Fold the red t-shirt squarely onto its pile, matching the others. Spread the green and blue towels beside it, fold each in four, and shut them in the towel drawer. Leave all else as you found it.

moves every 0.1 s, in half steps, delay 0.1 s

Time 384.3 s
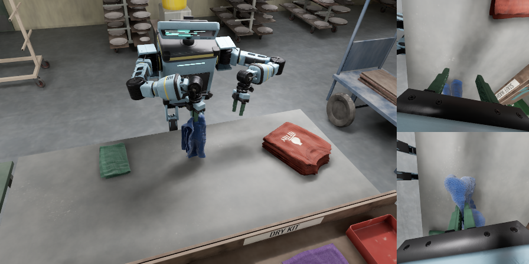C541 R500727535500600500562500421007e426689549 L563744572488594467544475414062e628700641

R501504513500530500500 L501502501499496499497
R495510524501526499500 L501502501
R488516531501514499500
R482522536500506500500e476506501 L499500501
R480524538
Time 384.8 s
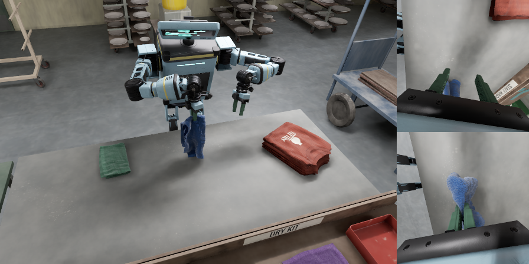C541 R498731542500600500547500412007e422691549 L564744572489593466545475415059e628700642

R480524538
R480526538
R479522539
R478520540
R479518539
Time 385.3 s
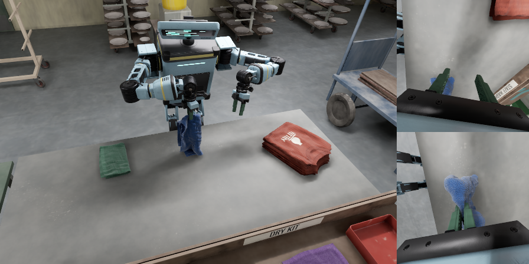C541 R491738553500600499547499412007e416695549 L564744572489593466545475415059e628700642

R479520539503500500500
R482526533
R488532525
R500538503501502501500
R510538482504500502500
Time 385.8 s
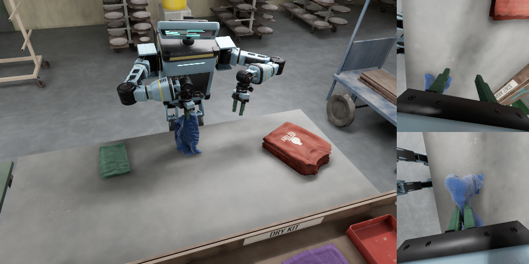C541 R488746559500600500547500412007e413699550 L564744572489593466545475415059e628700642

R515538472504500502500
R515536469503500503500e516510499
R515534469
R517534468501500501500
R517536468
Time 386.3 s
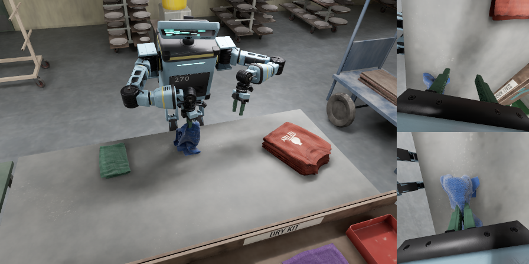C541 R493756551498600504547504412007e417704550 L564744572489593466545475415059e628700642

R518534469503500500500
R517532468503502500500
R517532468501502501500
R517532468501500501500
R518532467501500501500
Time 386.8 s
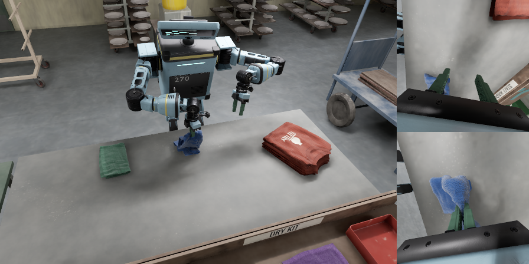C541 R498766541497600506547507412007e423708550 L564744572489593466545475415059e628700642

R518532467501500501500
R517530468501500501500
R517532468503500503500
R518532467
R518532467503500500500
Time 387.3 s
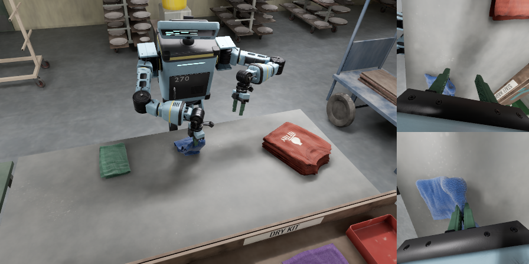C541 R502773533495600509547510412007e432712551 L564744572489593466545475415059e628700642

R518530467503500500500
R518530467501500501500
R518530467501500501500
R518530464501500501500
R518528464501500501500
